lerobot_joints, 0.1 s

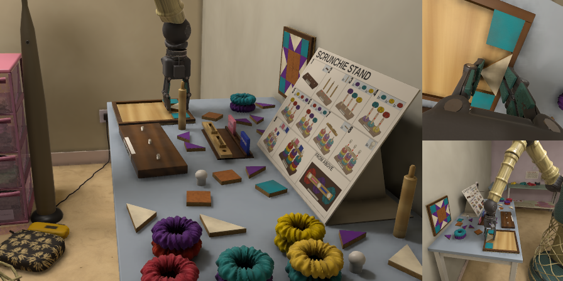R joints 131 6 2 102 -11 -30 -45, 753 -254 33, 0 0 -100, 77 -63 0, 44. Torso joints 607. Base. Camera -401 -1176 474, 77 52 -36, 57 -82 3
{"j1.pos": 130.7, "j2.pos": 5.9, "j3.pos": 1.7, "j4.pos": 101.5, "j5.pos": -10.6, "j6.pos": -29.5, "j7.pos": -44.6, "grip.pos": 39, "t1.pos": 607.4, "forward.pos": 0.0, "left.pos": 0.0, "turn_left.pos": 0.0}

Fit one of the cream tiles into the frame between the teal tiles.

{"j1.pos": 130.7, "j2.pos": 5.9, "j3.pos": 1.7, "j4.pos": 101.6, "j5.pos": -10.7, "j6.pos": -29.5, "j7.pos": -44.6, "grip.pos": 53, "t1.pos": 607.4, "forward.pos": 0.0, "left.pos": 0.0, "turn_left.pos": 0.0}
